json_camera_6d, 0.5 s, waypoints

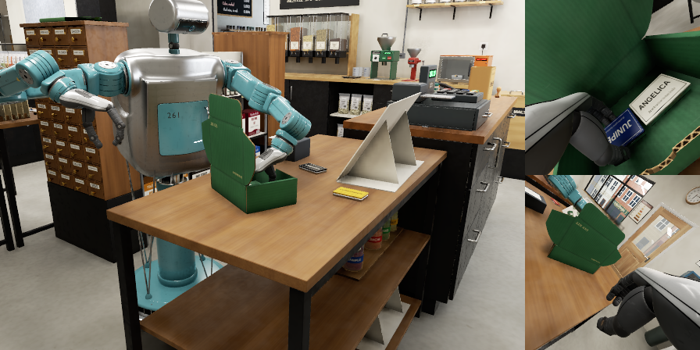R -376 -83 1002, 20 94 27, 98 -16 -15, 33, tips 15 23 125, 21 71 126, 4 71 125. L -7 55 1182, -1 95 30, 87 -14 47, 50, tips 15 -15 125, 21 -80 126, 4 -81 125. Base. Camera 425, 0 -95 -30
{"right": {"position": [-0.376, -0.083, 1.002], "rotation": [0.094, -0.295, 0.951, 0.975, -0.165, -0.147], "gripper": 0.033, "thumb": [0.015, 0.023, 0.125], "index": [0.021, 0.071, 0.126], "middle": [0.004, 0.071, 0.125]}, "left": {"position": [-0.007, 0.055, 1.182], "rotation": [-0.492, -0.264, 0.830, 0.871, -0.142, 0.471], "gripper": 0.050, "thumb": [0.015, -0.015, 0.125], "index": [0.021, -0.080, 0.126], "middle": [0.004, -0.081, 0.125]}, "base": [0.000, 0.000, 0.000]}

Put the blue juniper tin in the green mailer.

{"right": {"position": [-0.377, -0.083, 1.002], "rotation": [0.092, -0.293, 0.952, 0.976, -0.164, -0.145], "gripper": 0.033, "thumb": [0.015, 0.023, 0.125], "index": [0.021, 0.071, 0.126], "middle": [0.004, 0.071, 0.125]}, "left": {"position": [-0.006, 0.056, 1.181], "rotation": [-0.492, -0.262, 0.830, 0.871, -0.143, 0.470], "gripper": 0.064, "thumb": [0.015, -0.007, 0.125], "index": [0.021, -0.086, 0.126], "middle": [0.004, -0.087, 0.125]}, "base": [0.000, 0.000, 0.000]}
